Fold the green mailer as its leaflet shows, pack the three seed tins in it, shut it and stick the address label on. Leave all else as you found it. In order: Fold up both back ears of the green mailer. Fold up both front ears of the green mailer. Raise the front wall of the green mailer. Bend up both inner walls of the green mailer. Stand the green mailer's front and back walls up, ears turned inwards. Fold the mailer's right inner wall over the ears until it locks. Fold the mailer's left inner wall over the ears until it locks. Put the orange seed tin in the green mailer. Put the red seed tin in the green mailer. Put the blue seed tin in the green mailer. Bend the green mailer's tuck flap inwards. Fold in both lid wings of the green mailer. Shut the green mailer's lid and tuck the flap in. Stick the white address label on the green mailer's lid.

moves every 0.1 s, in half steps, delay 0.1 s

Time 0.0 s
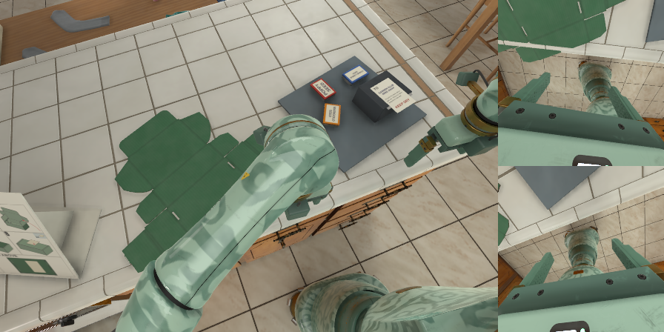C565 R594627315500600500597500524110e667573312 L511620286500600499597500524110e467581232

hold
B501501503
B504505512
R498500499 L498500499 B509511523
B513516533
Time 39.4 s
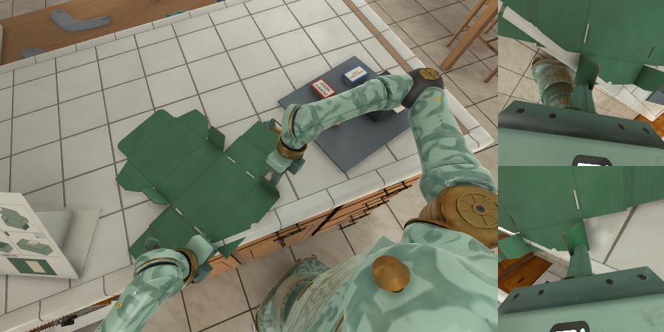C565 R510667318474592471561539569000e595619354 L468668270526592529561461569000e422620189

R531498494506498483500 L422464552518544513513
R526498486511498477500 L432462585523560523500
R526498483513498476500 L463472602527570527532
R527496482513498476500 L508490608530574530500
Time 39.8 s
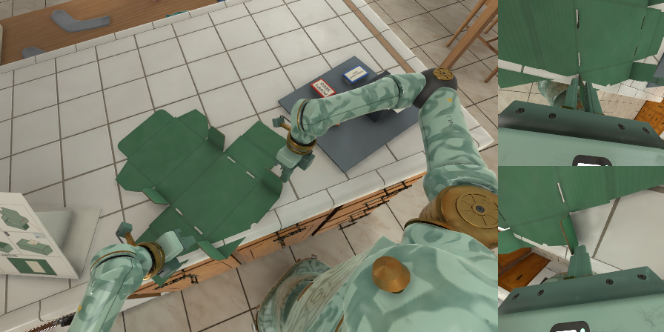C565 R517667318481594471563534570000e598617354 L454663279531589535580456541013e422621189

R526498480513498476500 L546506609530574530523
R518504479513498476500 L563516612530572530500
R510508476513498479500 L566518612531572531523
R501512476511498483500 L569518609531570531500
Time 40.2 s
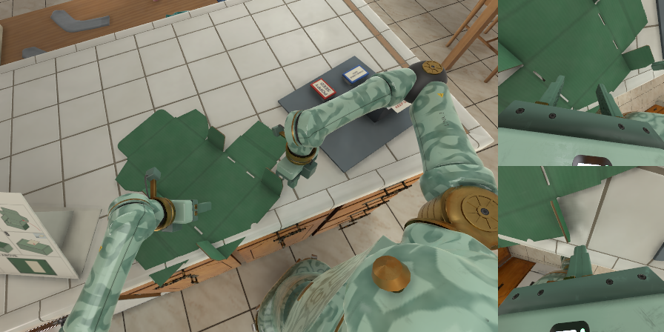C565 R522667314498598481567515573000e590613355 L460663302533588535594472482061e427626213

R493518476510498487500 L569522606530566527506
R487520479509498492500 L566546595521548518500
R486518480507500493500 L559564577513526513500
R490510487 L538544544507510507500
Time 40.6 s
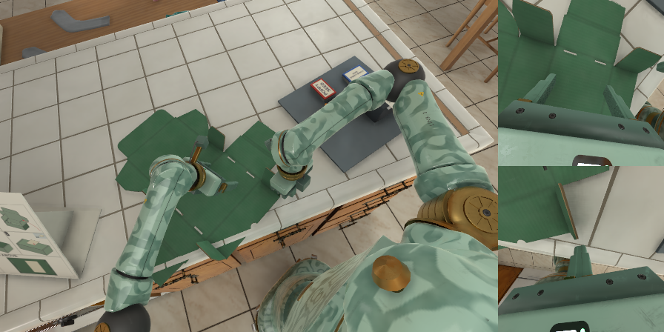C565 R521671309509599489567502575000e578612355 L474670325534587536578496437090e439633235

L516514513
hold
R501500499
L501502501
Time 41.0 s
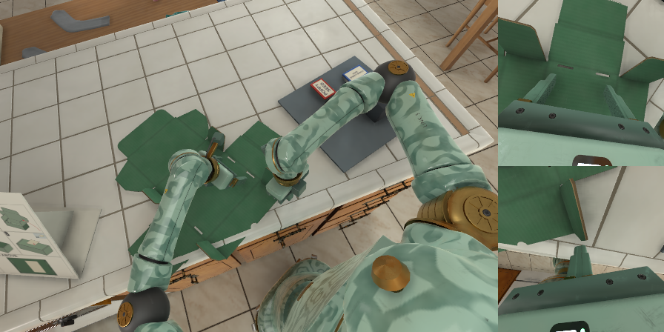C565 R520673308510599491567500574000e574612354 L479676330533587537575500433090e444636240

R497500503 L500510500
R493500507500498500500 L500520497
R493500510 L499526496
R493496510 L500524497
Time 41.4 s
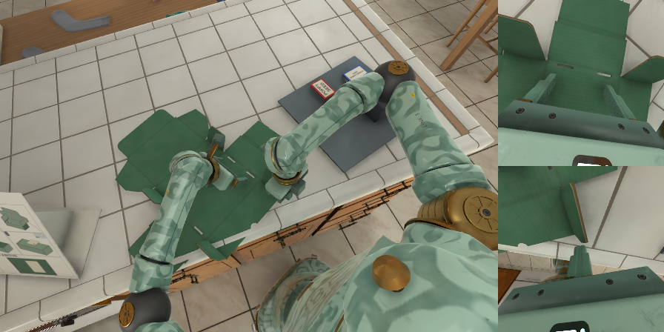C565 R519673309511599491566500575000e574612354 L478679330533587537575500434090e445638240

R489484511503500503500 L501514499
R484474516506500506500
R482468518507500507500
R480466520508500509500
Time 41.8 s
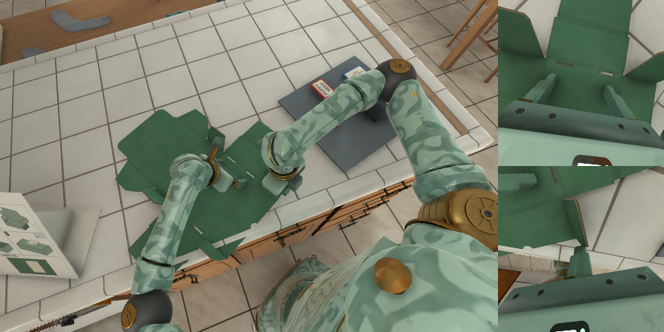C565 R516669312508599493566500575000e574609354 L478680330534586538575500434090e445638239

R477468523507500510500
R474470525507500510500
R472474528508500509500
R470478530507500507500
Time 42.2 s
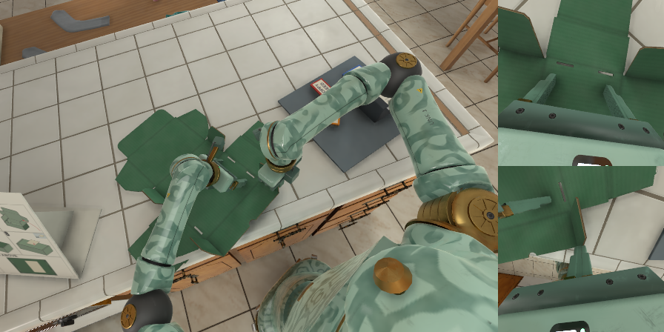C565 R512662316501600498566500575000e573605354 L478680330534586538575500434090e445638239

R469484531506500506500
R467488532506500506500
R467492532
R467496532
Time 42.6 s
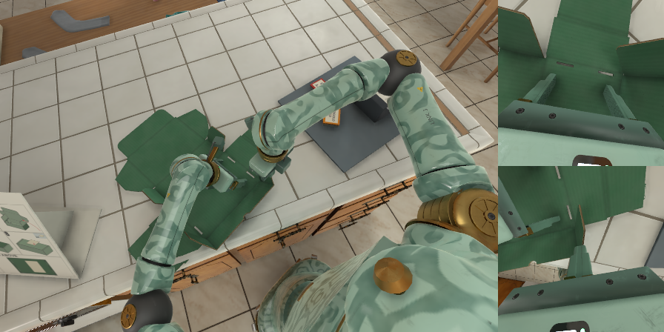C565 R506659321498600501566500575000e572604354 L478680330534586538575500434090e445638239

R469502531
R470508530
R470512530
R470514530
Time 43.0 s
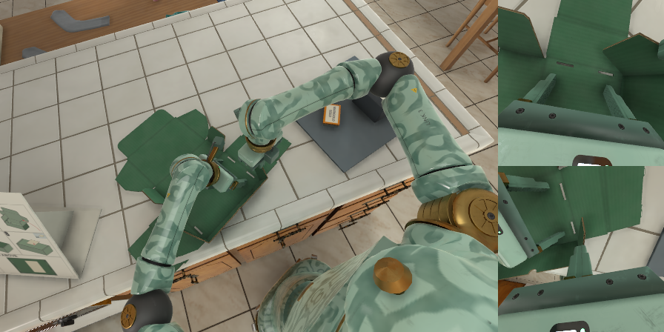C565 R498660329498600502566500575000e568606353 L478680330534586538575500434090e445638239

R469514528
R472514525
R483510517
R497504503
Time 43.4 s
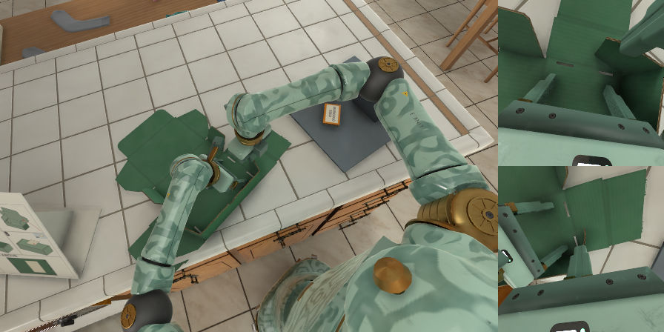C565 R493662334498600502566500575000e564607352 L478680330534586538575500434090e445638239

R516496487
R533490470
R541490462e525494506
R544494459
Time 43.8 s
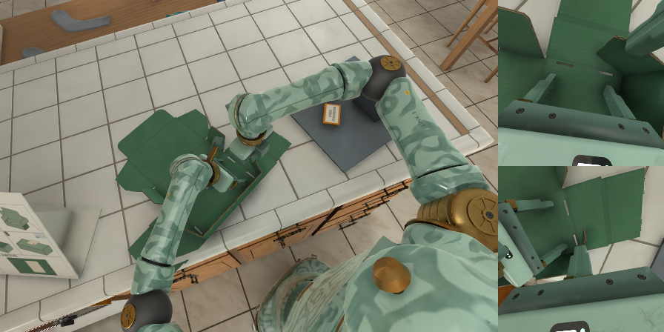C565 R495660332497600503566500575000e566606353 L478680330534586538575500434090e445638239

R541498459
R541498462499500499510 L497506494497498500500
R545488472496500499509 L482470479492486500500
R545476489494500500518 L461434457484472499497
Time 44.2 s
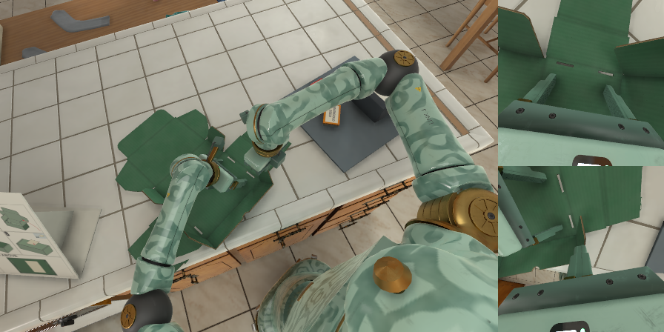C565 R504658323497600503566500575008e572604354 L478680330534586538575500434091e445638239

R532474521493500501500 L442438436477450494500
R517482557492500500532 L428468425470430493497
R504492575492500500500 L420488422466422494500
R497504579496500501511 L418496421465420493497
